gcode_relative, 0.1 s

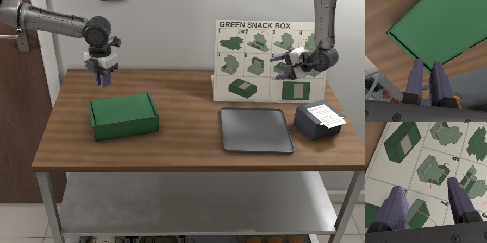R -50 -505 161, 80 34 -50, 46 20 87, 56. L 114 87 181, 0 0 -100, -89 -45 0, 12. Base. Camera -1007 446 903, 68 -40 -61, -49 -87 2

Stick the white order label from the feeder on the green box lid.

M100 (base) -7.5 -15.2 -2.3
